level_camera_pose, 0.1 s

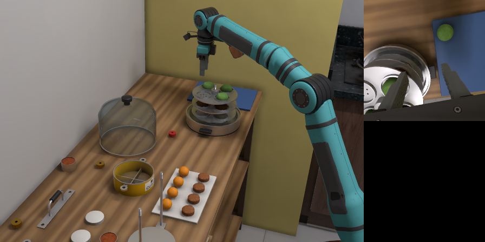R 117 836 1869, 0 100 0, 24 0 97, 57. Camera 1019, 1 50 86, 100 -3 0
R529709717500600500524500597057

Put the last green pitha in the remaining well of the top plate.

R526720730500600500529500596057
